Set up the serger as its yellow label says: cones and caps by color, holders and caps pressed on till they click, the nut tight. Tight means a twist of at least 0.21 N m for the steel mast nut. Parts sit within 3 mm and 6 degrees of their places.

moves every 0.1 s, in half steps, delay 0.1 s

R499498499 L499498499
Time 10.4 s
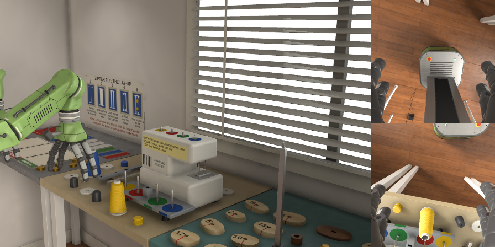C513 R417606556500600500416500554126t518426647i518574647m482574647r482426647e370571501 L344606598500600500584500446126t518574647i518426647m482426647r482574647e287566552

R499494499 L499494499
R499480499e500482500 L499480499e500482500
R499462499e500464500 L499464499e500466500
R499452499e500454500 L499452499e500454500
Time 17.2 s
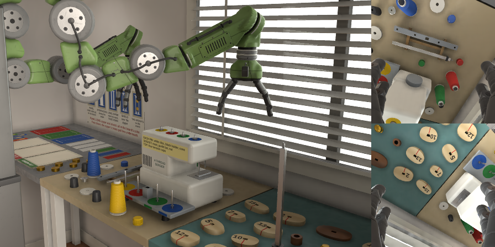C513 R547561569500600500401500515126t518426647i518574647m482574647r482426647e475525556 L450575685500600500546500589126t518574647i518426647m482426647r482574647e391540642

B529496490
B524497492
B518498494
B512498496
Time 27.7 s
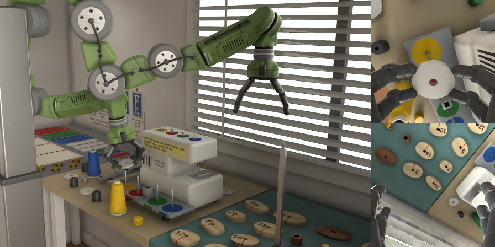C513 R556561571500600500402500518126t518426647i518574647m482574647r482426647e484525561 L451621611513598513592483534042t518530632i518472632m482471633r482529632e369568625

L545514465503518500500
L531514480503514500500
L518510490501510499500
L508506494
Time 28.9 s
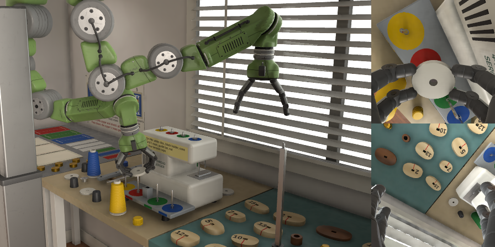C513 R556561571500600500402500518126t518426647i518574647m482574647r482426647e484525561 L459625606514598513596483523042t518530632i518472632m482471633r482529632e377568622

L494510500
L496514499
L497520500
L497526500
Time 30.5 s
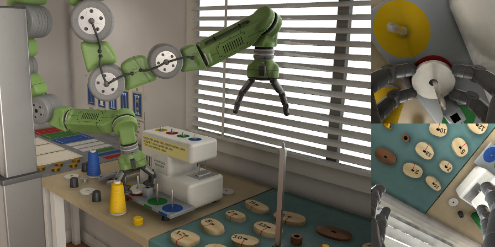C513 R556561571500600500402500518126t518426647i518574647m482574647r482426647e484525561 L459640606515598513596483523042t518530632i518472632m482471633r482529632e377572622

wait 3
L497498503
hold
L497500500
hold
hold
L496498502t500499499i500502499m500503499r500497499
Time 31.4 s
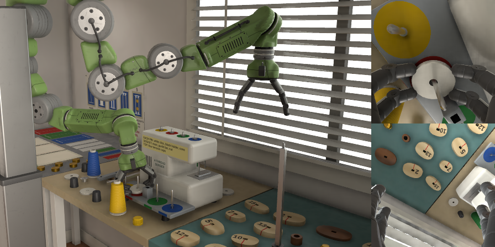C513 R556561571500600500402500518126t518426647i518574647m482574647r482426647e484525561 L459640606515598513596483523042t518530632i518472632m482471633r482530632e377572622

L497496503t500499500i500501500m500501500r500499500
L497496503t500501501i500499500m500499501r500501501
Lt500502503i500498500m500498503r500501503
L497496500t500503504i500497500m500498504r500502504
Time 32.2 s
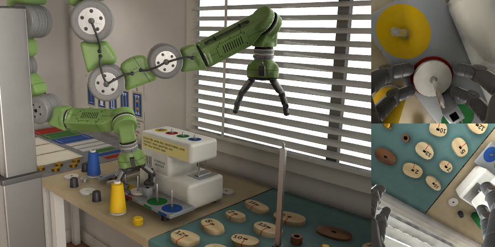C513 R556561571500600500402500518126t518426647i518574647m482574647r482426647e484525561 L459638606515598513596483523048t519533636i518468632m482467638r482533638e376572622

L490460504501496499500t500503500r500502498
L478464512500488497500i500499501m500497500
L464474523498480496500m500498500r500502500
L455488535497474494500
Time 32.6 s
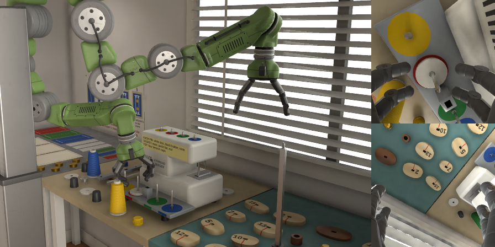C513 R556561571500600501402500518126t518426647i518574647m482574647r482426647e484525561 L456631608515598514594481529056t519536636i518463636m482465636r482535636e371570624

L449500545496470493500
L442508558494468497500
L435510568492468500500
L426510565490472504500
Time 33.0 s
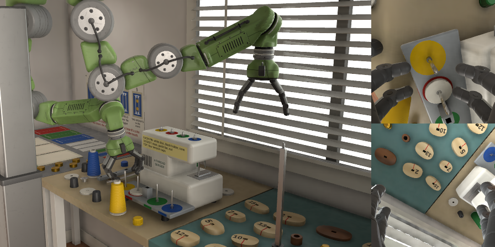C513 R556561571500600501402500518126t518426647i518574647m482574647r482426647e484525561 L444631619515598513584480550056t519536636i518463636m482464636r482536636e357570627

L416510555489478509500
L409512537490482510500
L406514520490486510500
L414518512490492510500
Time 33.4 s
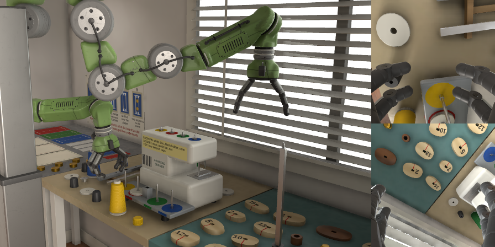C513 R556561571500600501402500518126t518426647i518574647m482574647r482426647e484525561 L426633629508599506576490564056t519536636i518464636m482464636r482536636e342567624

L428524506493494510500
L448526502495494509500
L460526501496496507500
L475522501
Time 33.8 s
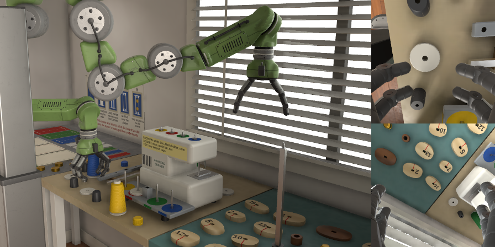C513 R556561571500600500402500518126t518426647i518574647m482574647r482426647e484525561 L412638631501600501573498568056t519536636i518464636m482464636r482536636e335565621

L486516500499498501500
hold
L497500500
hold
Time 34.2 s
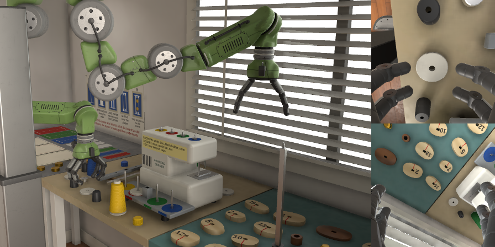C513 R556561571500600500402500518126t518426647i518574647m482574647r482426647e484525561 L409641631500600500572500569056t519536636i518464636m482464636r482536636e334565621

hold
L497514497
L497528494
L498538496500502500500
L499542499
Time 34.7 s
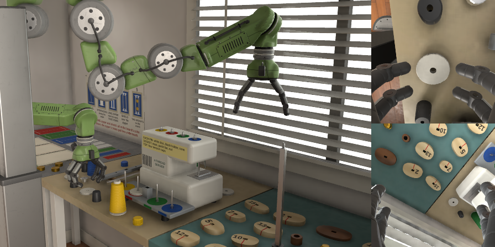C513 R556561571500600500402500518126t518426647i518574647m482574647r482426647e484525561 L409645630500600500572500569056t519536636i518464636m482464636r482536636e335566621

L497532500500500500500
L497520500
hold
hold
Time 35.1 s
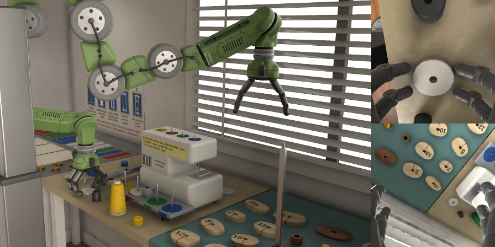C513 R556561571500600500402500518126t518426647i518574647m482574647r482426647e484525561 L409651630500600500573500569056t519536636i518464636m482464636r482536636e336568621

hold
L497504500t500498497i500503496m500503496r500498496
L497510500t500491495i500509495m500508495r500492495
L496510499t500493497i500501500m500501500r500499500
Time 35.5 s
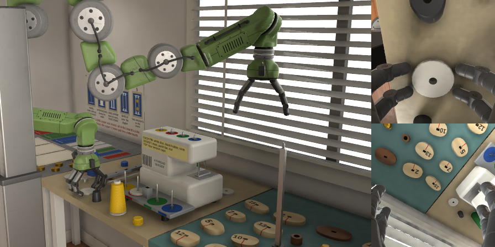C513 R556561571500600500402500518126t518426647i518574647m482574647r482426647e484525561 L409652630500600500573500569050t518533633i518467633m482467633r482533633e336568621

L496508499t500498500i500503500m500503500r500497500
Lt500499500i500505500m500505500r500495500
Lt500497499i500508498m500507498r500493498
L497502500t500497499i500507499m500507499r500493499
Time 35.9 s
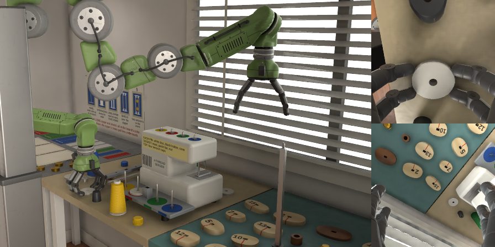C513 R556561571500600501402500518126t518426647i518574647m482574647r482426647e484525561 L409653630500600500573500569043t519530632i518471632m482471632r482530632e336568621

L497496500t500497498i500506498m500506498r500493498
L497486500i500505498
L500478500
L500466497
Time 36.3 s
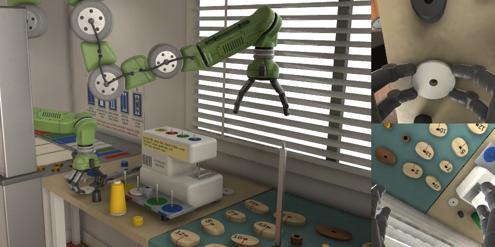C513 R556561571500600500402500518126t518426647i518574647m482574647r482426647e484525561 L409650630500600500573500569042t519530632i518472632m482472632r482529632e335567621

L504456496
L515446487500500497500
L531438477
L547436468501500499500
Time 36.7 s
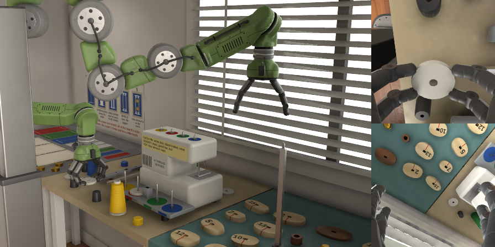C513 R556561571500600500402500518126t518426647i518574647m482574647r482426647e484525561 L413639627501600500573499569042t519530632i518472632m482472632r482529632e336566624

L561440459503500497500
L570448453501500496500
L573456450501498496500
L577462449
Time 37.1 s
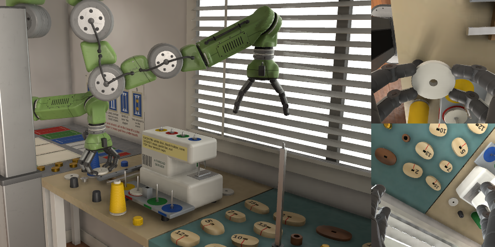C513 R556561571500600500402500518126t518426647i518574647m482574647r482426647e484525561 L428627618504600502572496569042t519530632i518472632m482472632r482529632e349568628

L578468447501500496500
L581476447t500497499
L581484447501500496500
L581490447503500494500
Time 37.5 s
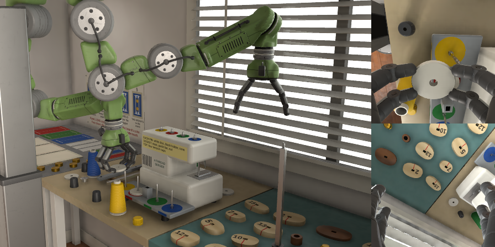C513 R556561571500600500402500518126t518426647i518574647m482574647r482426647e484525561 L446622606506600504572493569042t519530632i518472632m482472632r482529632e369569625

L581494447503500494500
L581498447503500494500
L577500449504502493500
L566502455504502493500
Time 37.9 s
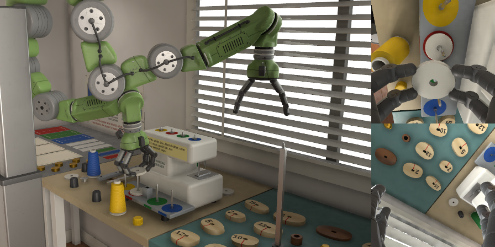C513 R556561571500600500402500518126t518426647i518574647m482574647r482426647e484525561 L464622595509599507572488569042t519530632i518472632m482472632r482529632e387568618

L556504462506500494500
L543508472506500494500
L534510480507500493500r500494497
L521510487506500494500
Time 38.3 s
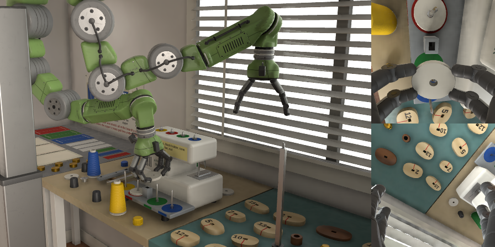C513 R556561571500600500402500518126t518426647i518574647m482574647r482426647e484525561 L475623588513598512571482568042t519530632i518472632m482472632r482529632e397567612

L510506493
Re503498500 L501502499500500497500r500494498e503510497
hold
L497498500
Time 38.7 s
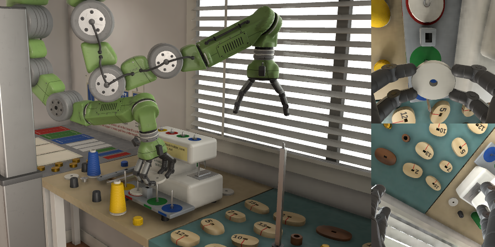C513 R556561571500600501402500518126t518426647i518574647m482574647r482426647e484525561 L477624587514598513571480568042t519530632i518472632m482472632r482529631e398568611

hold
L497500500
L497502500m500505498
L496506499501500499500
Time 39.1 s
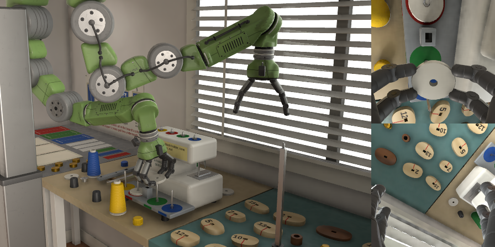C513 R556561571500600501402500518126t518426647i518574647m482574647r482426647e484525561 L477625587514598513571480568042t519530632i518472632m482472632r482529631e398568611

L496510499
L497514500
L497520500
L497526500
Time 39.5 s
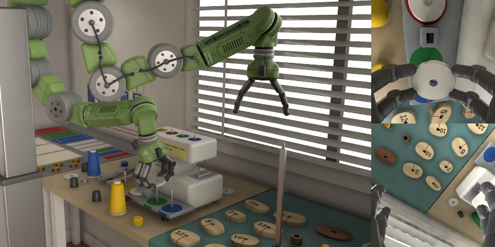C513 R556561571500600500402500518126t518426647i518574647m482574647r482426647e484525561 L477628587515598514571480568042t519530632i518472632m482472632r482529631e398569611

L497528500500500500500
L496528502
L497526500
L497526500
